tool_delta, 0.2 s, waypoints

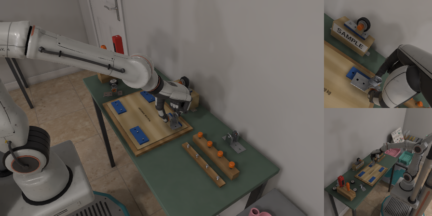R 22 579 678, 1 100 1, 85 -2 53, 21, tips 22 38 176, 22 98 178, 9 64 89, -14 60 79, -31 59 72. Base. Camera 665, -2 62 78, 100 3 0

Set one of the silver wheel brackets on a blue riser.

R519519502498501502484t502523494i503477493m500500500r500500500l501500500 B500500500
